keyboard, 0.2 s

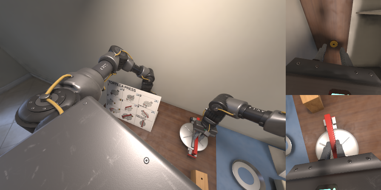R 345 645 160, -15 93 -34, -92 0 40, 18. L 2 704 520, -13 98 12, -66 0 -75, 44. Base. Camera 749, 0 78 62, 100 0 0

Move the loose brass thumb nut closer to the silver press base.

R> f2 x17
